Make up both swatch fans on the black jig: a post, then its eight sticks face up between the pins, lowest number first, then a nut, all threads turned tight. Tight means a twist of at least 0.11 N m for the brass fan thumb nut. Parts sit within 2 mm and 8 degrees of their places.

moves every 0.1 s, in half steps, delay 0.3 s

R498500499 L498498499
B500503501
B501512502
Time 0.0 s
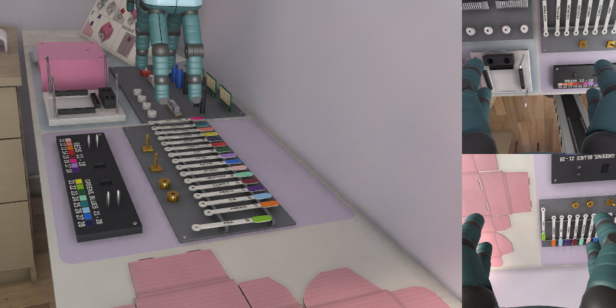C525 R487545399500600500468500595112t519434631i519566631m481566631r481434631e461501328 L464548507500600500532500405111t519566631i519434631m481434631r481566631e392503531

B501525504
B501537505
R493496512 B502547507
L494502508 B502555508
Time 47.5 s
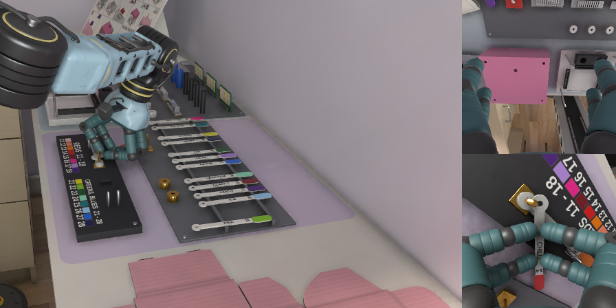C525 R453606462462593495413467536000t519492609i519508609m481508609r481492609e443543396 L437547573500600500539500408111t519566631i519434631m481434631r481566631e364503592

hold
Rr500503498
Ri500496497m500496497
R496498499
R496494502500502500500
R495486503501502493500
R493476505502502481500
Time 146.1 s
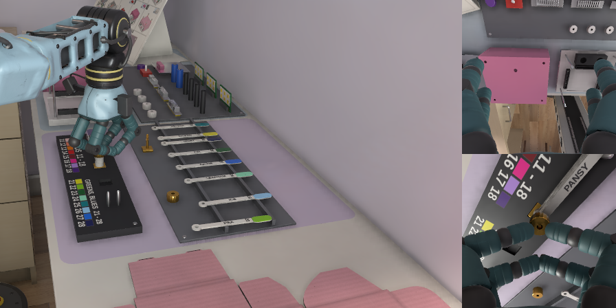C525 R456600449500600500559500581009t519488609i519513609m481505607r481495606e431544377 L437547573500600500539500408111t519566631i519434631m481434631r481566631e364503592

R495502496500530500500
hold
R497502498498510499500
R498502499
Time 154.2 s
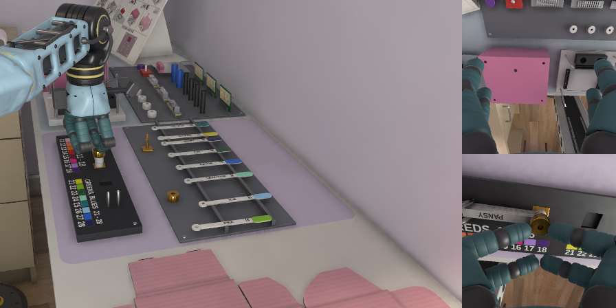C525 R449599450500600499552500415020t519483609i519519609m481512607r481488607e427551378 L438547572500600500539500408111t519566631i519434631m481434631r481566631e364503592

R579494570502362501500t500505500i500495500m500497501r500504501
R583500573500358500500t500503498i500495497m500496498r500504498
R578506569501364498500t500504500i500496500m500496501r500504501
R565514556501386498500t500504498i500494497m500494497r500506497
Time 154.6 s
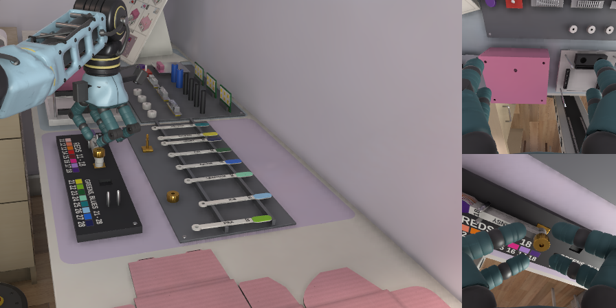C525 R457596457499600499586500449022t519481609i519519609m481518608r481482609e434552388 L438547573500600500539500408111t519566631i519434631m481434631r481566631e364503592

R548520543501414498500t500500501i500500501m500500501r500500501
R529518525501448498500t500504498i500494497m500494497r500506497
Rt500499502i500501502m500501502r500498502
R505504504501490498500t500499501
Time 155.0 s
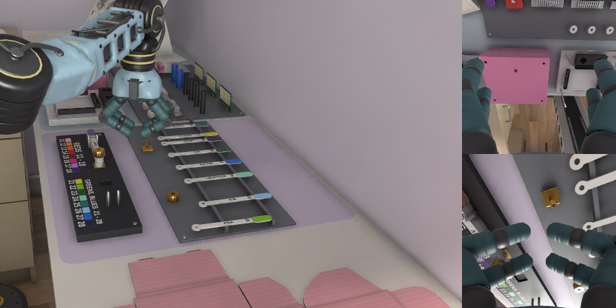C525 R470598469499600499598501521010t519487608i519513607m481513607r481488607e440551399 L438548573500600500539500408111t519566631i519434631m481434631r481566631e364503592

R500502500i500503502m500503502r500497502
hold
hold
R498504496
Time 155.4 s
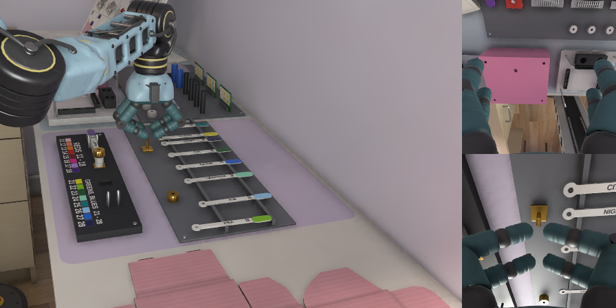C525 R472600470500600499595501532011t519486609i519513609m481513609r481487609e441551401 L438547573500600500539500408111t519566631i519434631m481434631r481566631e364503592

R497510495500502500500
R497518495
R498526496
R500528497
R498524499
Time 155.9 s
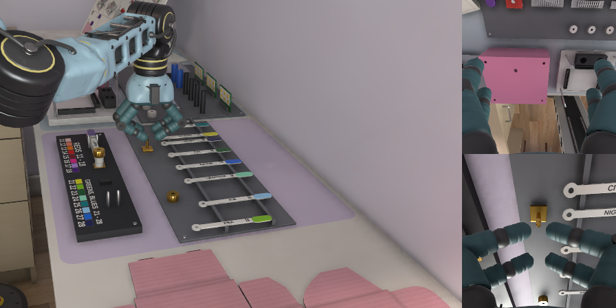C525 R472601470500600500595500532012t519486609i519514609m481514609r481486609e441551400 L438548573500600500539500408111t519566631i519434631m481434631r481566631e364503592

R498516499
Rt500505500i500495500m500495500r500505500
hold
Rt500505500i500495500m500495500r500505500
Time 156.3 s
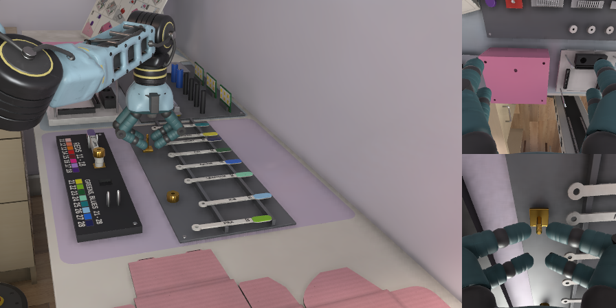C525 R472605470500600499595501532012t519486609i519514609m481514609r481486609e440552400 L438548573500600500539500408111t519566631i519434631m481434631r481566631e364503592

Rt500505500i500495500m500495500r500505500
R498498499t500503500i500497500m500495500r500505500
R496488489t500501499i500499499m500499499r500501499
R490474474500498500500t500501498i500497497m500499498r500501498
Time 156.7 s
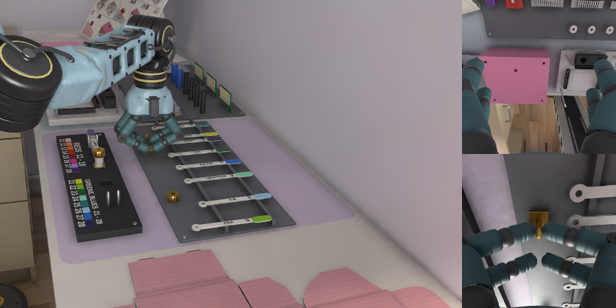C525 R472606470500600500595500532002t519491609i519509609m481509609r481492609e440552400 L438547573500600500539500408111t519566631i519434631m481434631r481566631e364503592

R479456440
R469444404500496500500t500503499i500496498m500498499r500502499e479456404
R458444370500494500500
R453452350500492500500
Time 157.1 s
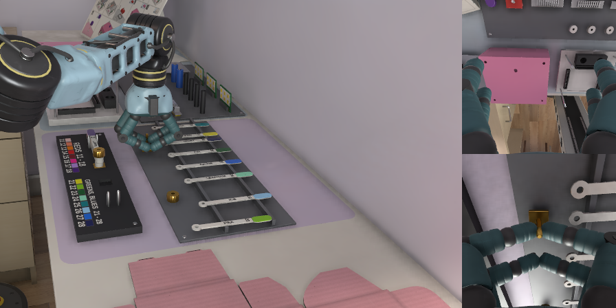C525 R471604468500600500595500532002t519491609i519509609m481507608r481493608e439551397 L438548573500600500539500408111t519566631i519434631m481434631r481566631e364503592

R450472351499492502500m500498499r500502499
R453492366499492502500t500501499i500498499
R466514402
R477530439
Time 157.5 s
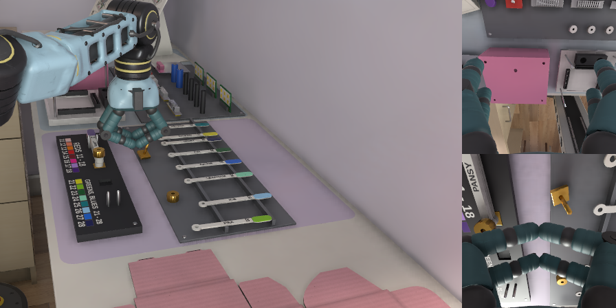C525 R465596448501600500594499535000t519493609i519507608m481507609r481494609e432540376 L438547572500600500539500408111t519566631i519434631m481434631r481566631e364503592

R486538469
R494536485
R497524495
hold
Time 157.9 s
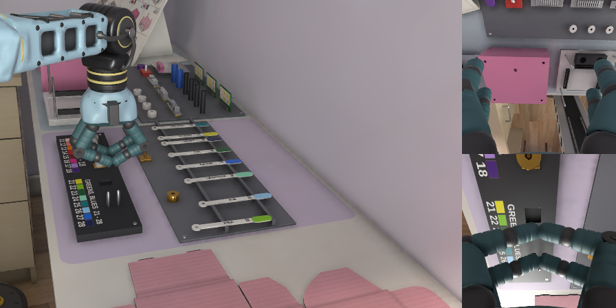C525 R461598433500600500593500537000t519493609i519507608m481507609r481494609e425532366 L437547572500600500539500408111t519566631i519434631m481434631r481566631e364503592

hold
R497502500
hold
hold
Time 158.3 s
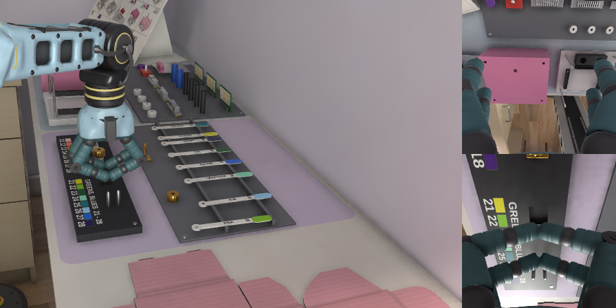C525 R460602432500600500593500537000t519493609i519507608m481507609r481494609e424533366 L438547572500600500539500408111t519566631i519434631m481434631r481566631e364503592

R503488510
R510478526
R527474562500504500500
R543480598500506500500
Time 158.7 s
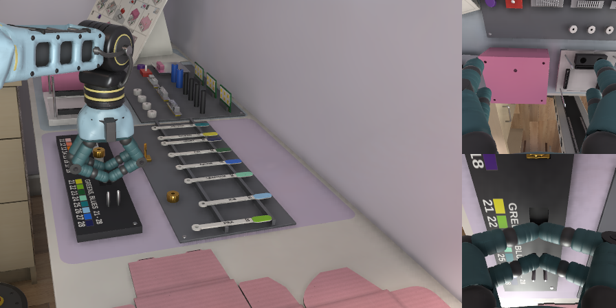C525 R460602433500600500593500537000t519493609i519507608m481507609r481494609e425533366 L438547572500600500539500408111t519566631i519434631m481434631r481566631e364503592

R554488625500508500500t500498500i500501500m500501500r500499500
R557496631t500493500i500507500m500507500r500493500
R544502609498506499500t500489501i500511501m500511501r500489501
R530508575500504497500
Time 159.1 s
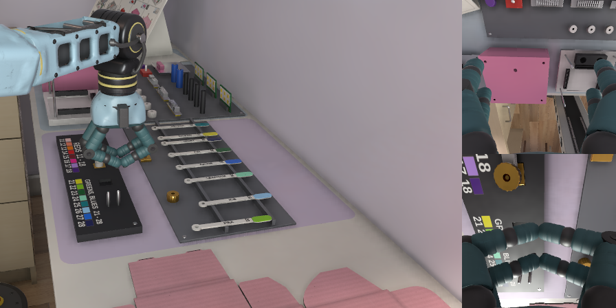C525 R466599445499600500594501535000t519493609i519507608m481507609r481493609e432542377 L438547572500600500539500408111t519566631i519434631m481434631r481566631e364503592

R515508540t500495500m500506500
Ri500503500r500497500
hold
hold
